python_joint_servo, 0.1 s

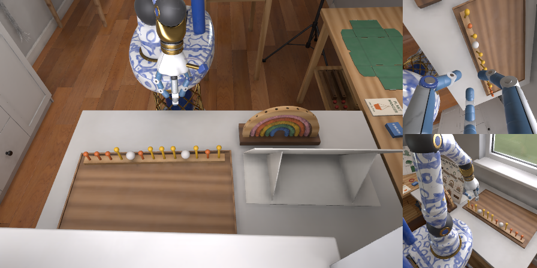R joints 12 0 35 134 -12 39 81, 373 97 257, 17 -7 -98, 64 -75 16, 36, tips 0 -27 147, 23 13 147, -22 13 147. Torso joints 566. Base. Camera 939 229 836, -59 -6 -81, -4 100 -4
arm.servo_j([0.217, 0.001, 0.618, 2.337, -0.208, 0.686, 1.418])
arm.gripper.move(0.036)
arm.move_thumb(0.000, -0.027, 0.147)
arm.move_index(0.023, 0.013, 0.147)
arm.move_middle(-0.022, 0.013, 0.147)
torso.move(0.566)
base.move(0.000, 0.000, 0.000)

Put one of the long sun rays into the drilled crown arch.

arm.servo_j([0.321, 0.108, 0.510, 2.261, -0.138, 0.740, 1.244])
arm.move_thumb(0.000, -0.026, 0.147)
arm.move_index(0.022, 0.013, 0.147)
arm.move_middle(-0.022, 0.013, 0.146)
